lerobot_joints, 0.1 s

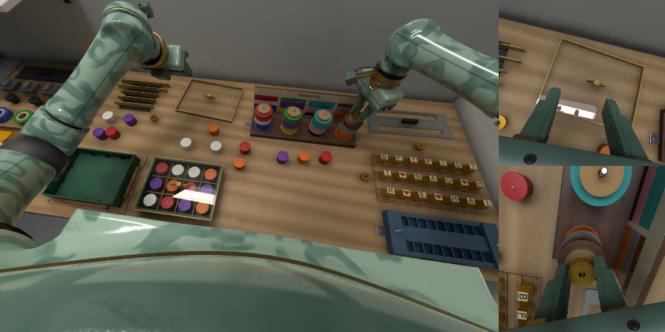R joints 77 38 -80 77 108 -102 137, 550 -252 112, -1 1 -100, 92 40 0, 26. L joints 43 39 -31 107 67 -104 -112, 574 273 181, 57 -1 -82, 0 -100 1, 47. Torso joints 353. Base. Camera 121 9 568, 43 6 -90, 14 -99 0
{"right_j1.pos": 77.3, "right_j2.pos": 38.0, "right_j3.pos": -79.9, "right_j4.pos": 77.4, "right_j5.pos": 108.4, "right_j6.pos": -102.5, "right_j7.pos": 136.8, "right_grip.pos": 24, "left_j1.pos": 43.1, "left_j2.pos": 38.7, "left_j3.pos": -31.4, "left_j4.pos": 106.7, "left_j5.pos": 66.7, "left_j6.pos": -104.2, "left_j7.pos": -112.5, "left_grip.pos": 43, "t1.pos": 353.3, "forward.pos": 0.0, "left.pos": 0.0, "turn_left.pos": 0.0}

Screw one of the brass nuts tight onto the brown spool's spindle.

{"right_j1.pos": 77.1, "right_j2.pos": 38.0, "right_j3.pos": -80.0, "right_j4.pos": 77.5, "right_j5.pos": 108.3, "right_j6.pos": -102.4, "right_j7.pos": 136.5, "right_grip.pos": 34, "left_j1.pos": 43.2, "left_j2.pos": 38.7, "left_j3.pos": -31.4, "left_j4.pos": 106.7, "left_j5.pos": 66.7, "left_j6.pos": -104.2, "left_j7.pos": -112.5, "left_grip.pos": 43, "t1.pos": 353.2, "forward.pos": 0.0, "left.pos": 0.0, "turn_left.pos": 0.0}
